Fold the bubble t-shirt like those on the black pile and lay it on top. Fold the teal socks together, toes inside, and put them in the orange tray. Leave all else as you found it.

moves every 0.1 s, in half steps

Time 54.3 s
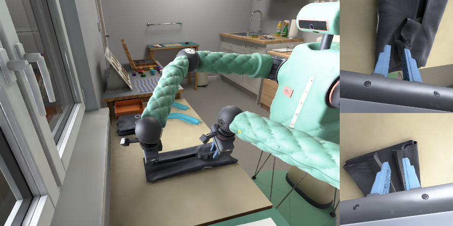C527 R472636413490591541476458587026e520557506 L538634416488593535487464592026e621577298

R512460506472488490500 L516464472482526500500
R512454508474488490500 L516460470482524500500
R514454506476488490508 L516460472484524500507
R512458506478490490500 L516462474486520500500
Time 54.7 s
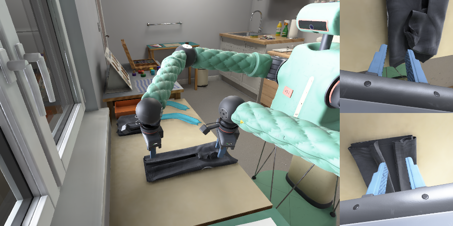C527 R474627414494597523466476591034e518554519 L541627409493596525504475597033e623572297

R512464506480492492500 L514466476488518500500
R510472506486494494500 L512474484492514500500
R508478504490496496500 L508482490494510500500e500492500
L504488496e498494500
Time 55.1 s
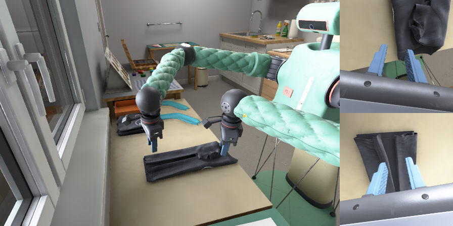C527 R476622414497599514461486591034e517554527 L543622406495598521512480597033e625569297

Le496496502
R502498502e500510484
Re500508486
hold
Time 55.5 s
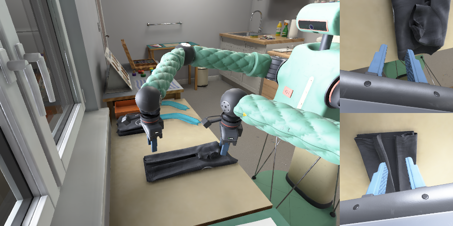C527 R476622414497599514461486591034e517553527 L543622406495598521512480597033e624568297

hold
R506498504500498500500 L502498502500502502500
R510498506500494500500 L504498504500504502500
R518500510498492500500 L506500504498506502500
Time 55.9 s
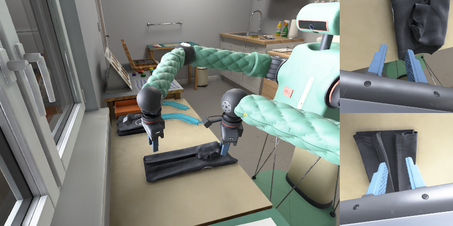C527 R477622415496599514459486590034e517553528 L543622406495598521514480597033e625568297

R524500512496488500500 L506500506498510502500
R530502516496484500500 L506502506498514502500
R536502518496480500500e498506522 L506504508498518502500
R546504520496476498500 L508504508498522504500
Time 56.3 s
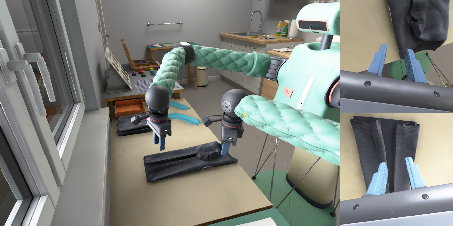C527 R483623418495599510448489585034e517553534 L544623407496598520525482595033e624569297

R552504522496472498500 L510504510498524504500
R554504526494470498500 L512506510498526506500
R558506528494468500500 L512506512498528506500
R562508530494466500500e498514540 L514506512498528506500
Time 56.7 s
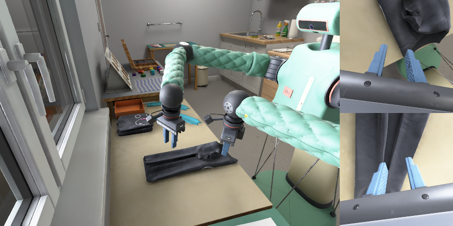C527 R495625423494600505431492572034e517554543 L546625409495598519543484589033e624570297

R566508530494464498500e500512540 L514506512498530504500
R570506530492462498500e500516544 L514508512498532506500
R570508532492462498500e500522544 L512508512498532506500
R570508532492462498500e500522542 L512508512498532506500
